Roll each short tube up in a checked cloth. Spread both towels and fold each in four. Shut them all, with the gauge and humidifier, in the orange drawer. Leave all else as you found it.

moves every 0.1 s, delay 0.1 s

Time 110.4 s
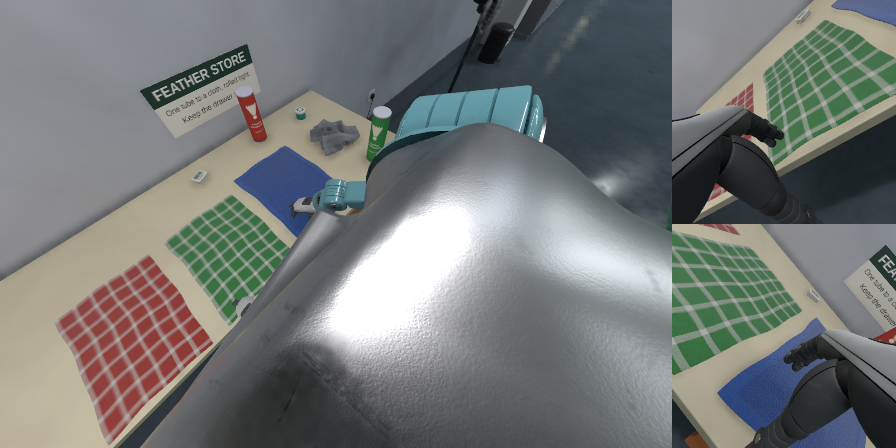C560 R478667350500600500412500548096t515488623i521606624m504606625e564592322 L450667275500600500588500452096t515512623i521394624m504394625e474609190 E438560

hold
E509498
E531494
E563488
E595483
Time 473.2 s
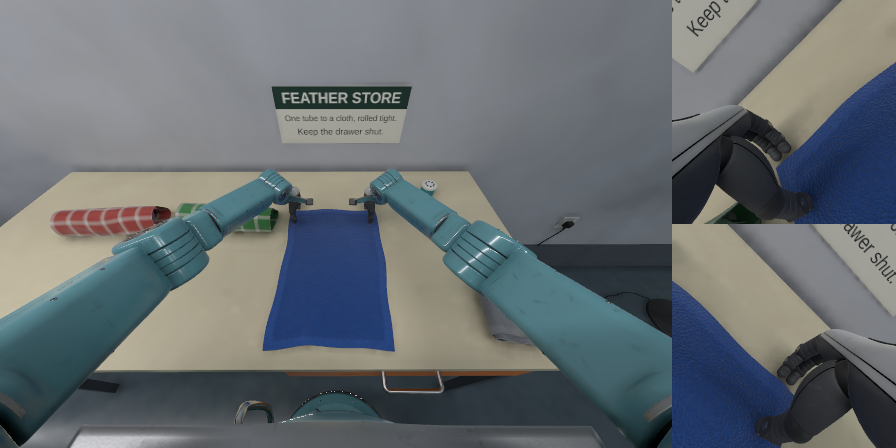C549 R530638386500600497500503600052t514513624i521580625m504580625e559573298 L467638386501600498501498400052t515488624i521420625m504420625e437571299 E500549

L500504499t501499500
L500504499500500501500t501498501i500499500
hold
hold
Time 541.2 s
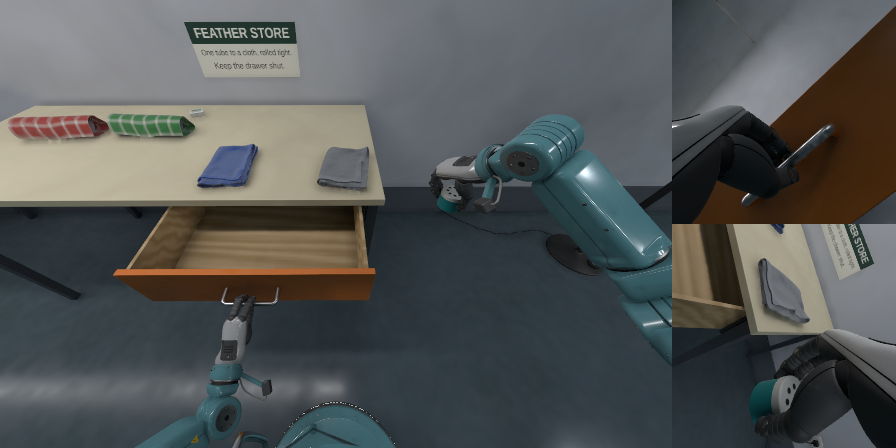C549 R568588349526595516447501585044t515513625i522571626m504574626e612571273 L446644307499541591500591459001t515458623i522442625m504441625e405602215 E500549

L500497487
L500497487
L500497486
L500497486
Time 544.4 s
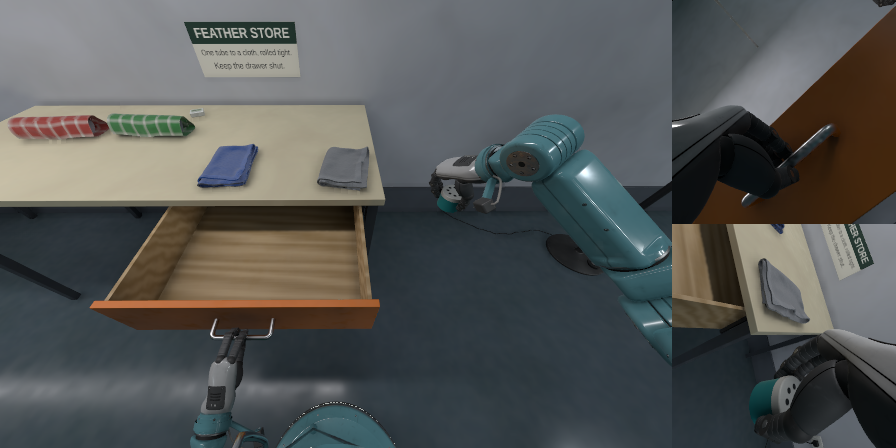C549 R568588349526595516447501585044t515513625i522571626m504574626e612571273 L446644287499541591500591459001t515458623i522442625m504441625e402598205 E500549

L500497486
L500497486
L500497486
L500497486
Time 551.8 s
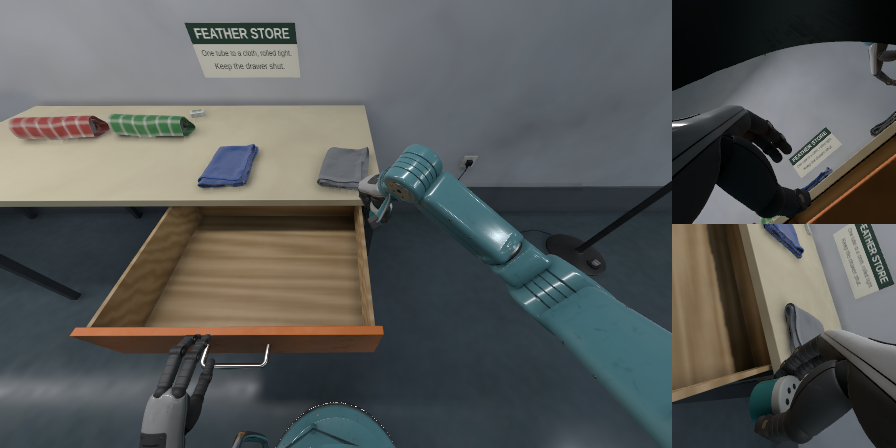C549 R526601351527595516447501585044t515513624i522571626m504574626e584580287 L445609274500541591500591459046t515484624i521422625m504422625e385577197 E500549

R469517503 L500494539
R471518503 L500495543499500500500
R474520503 L501496544498500500500
R479521502 L501496543497500499500
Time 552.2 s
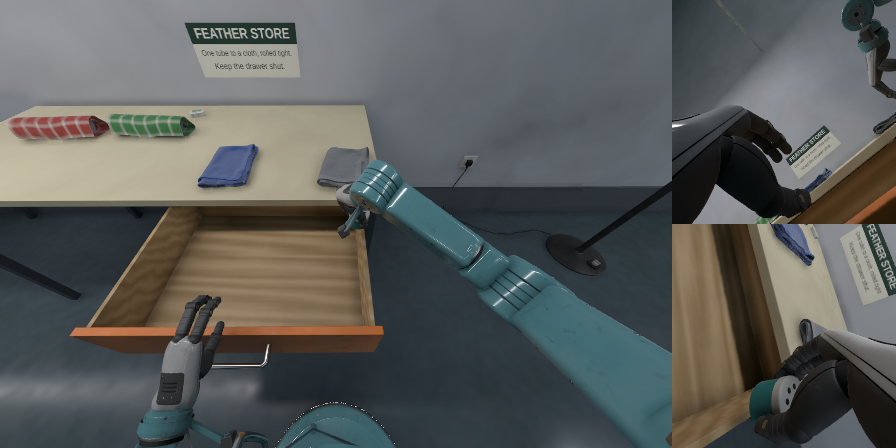C549 R513609353526595516447501585044t515513624i522571626m504574626e574583288 L445607290499543590500590457046t515484624i521422625m504422625e385581203 E500549

R482522503 L501495542496499499500
R485523503 L501495541494498500500
R487524504 L501495540492497500500
R489525504 L501495540491497500500
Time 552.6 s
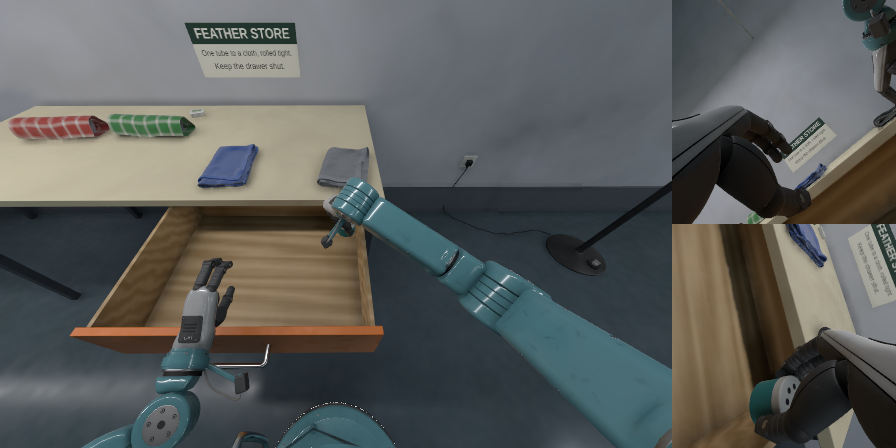C549 R506618354526595516447501585044t515513624i522571626m504574626e567585287 L445605308498549587501587451046t515484624i521422625m504422625e389588210 E500549

R490527504 L501495539491498500500
R492527505 L500495537492498499500
R494526505e492502498 L500494534491498499500e506509533
R496525505e494502498 L500493532490498500500e503505536
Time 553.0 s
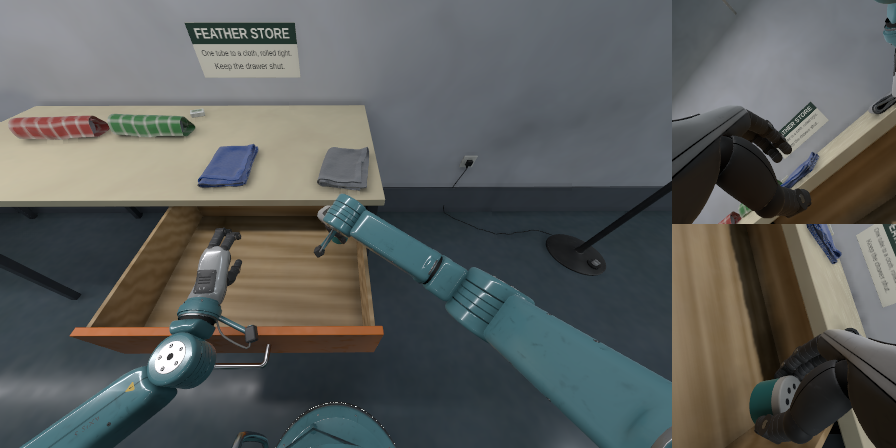C549 R502630356526595516447501585044t515513624i522571626m504574626e562587285 L446604324495560580504580440046t515484624i521422625m504422625e393595220 E500549

R497525506e492502498 L500493530489499500500e501501538
R497525507 L500492529488500499500
R498525507 L500491527488500499500
R498523506 L500491523489500499500
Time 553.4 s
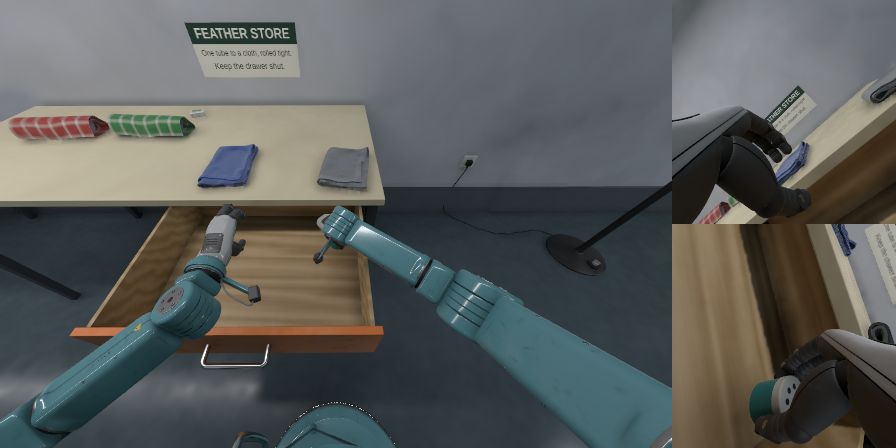C549 R501641359526595516447501585044t515513624i522571626m504574626e558588285 L445600337495572569505569428046t515484624i521422625m504422625e394596236 E500549

R499520506 L500492518490500499500
R499514505 L500494513493501499500
R500509503e497496502 L501495509495501499500
R500505501
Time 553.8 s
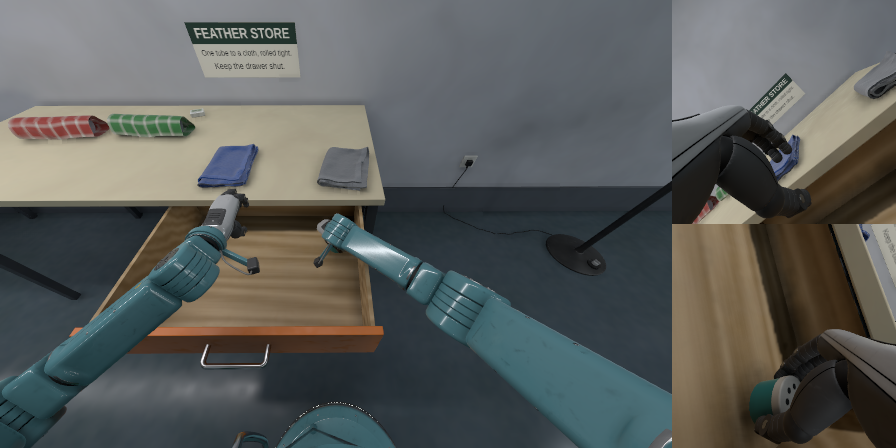C549 R500648361526595516447501585044t515513624i522571626m504574626e553587284 L446598344496580560505560420046t515484624i521422625m504422625e395594248 E500549

L500499501
hold
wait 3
R501499501
hold
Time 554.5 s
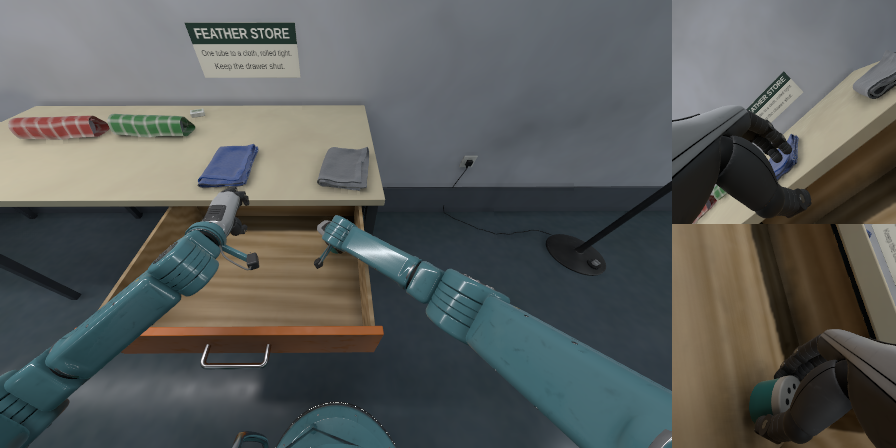C549 R500649361526595516447500585044t515513624i522571626m504574626e553587285 L446597344496581558505559419046t515484624i521422625m504422625e395593250 E500549

hold
R500500500
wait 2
R500501500
R500503500e501498502
R500504500e502497503
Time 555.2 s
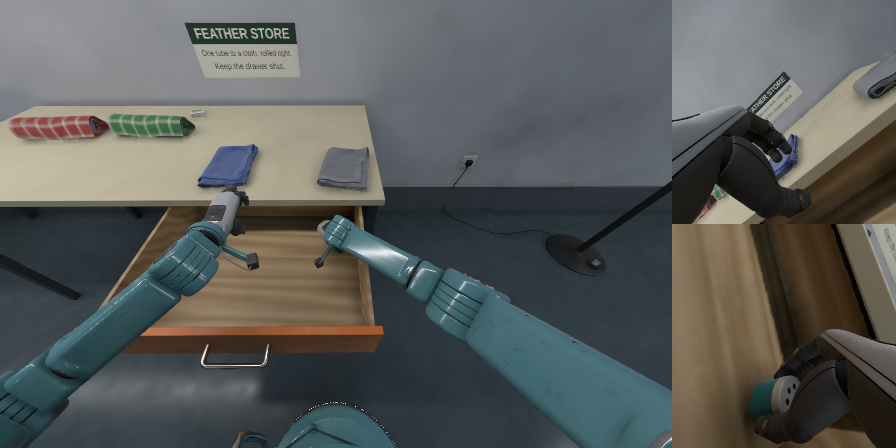C549 R500650361526595516447500585044t515513624i522571626m504574626e553587285 L446597344496581558505559419046t515484624i521422625m504422625e395593250 E500549

R500503500e501496503
R499502499e501497502
R500502500e501497502
R500503500e500497502
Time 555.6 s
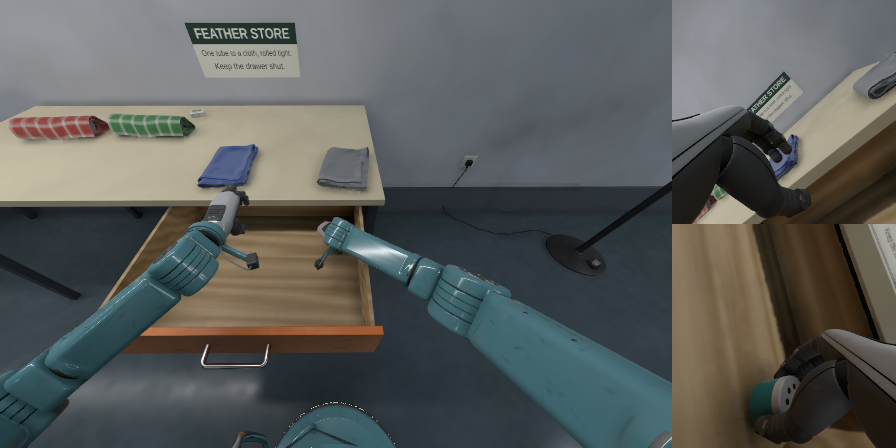C549 R500651361526595516447500585044t515513624i522571626m504574626e553585286 L446597344496581559505559419046t515484624i521422625m504422625e395593250 E500549

R500503500e500497502
R500503500e500497502
R500503500e500497502
R500502500e500497502
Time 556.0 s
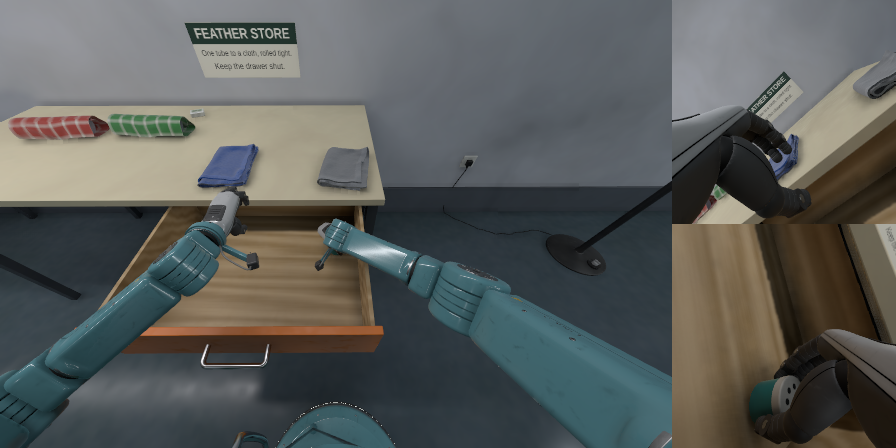C549 R501652361526595516447500585044t515513624i522571626m504574626e553584287 L446597344496581559505559419046t515484624i521422625m504422625e395593250 E500549

R500502500e500497502
R500503500e500497502
R500503500e499497502
R499503500e499497502
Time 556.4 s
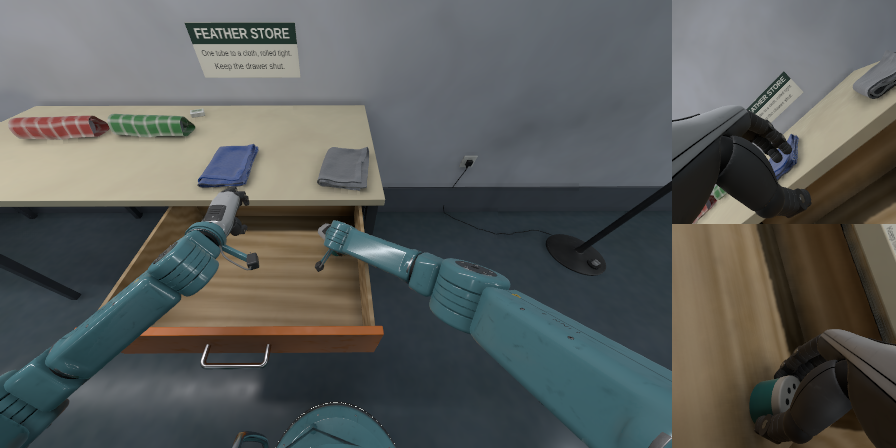C549 R501653361526595516447500585044t515513624i522571626m504574626e553583288 L446597344496581558505559419046t515484624i521422625m504422625e395593250 E500549

R499502500e499497502
R500503500e499497502
R501504500e499497501
R500500500e500501500
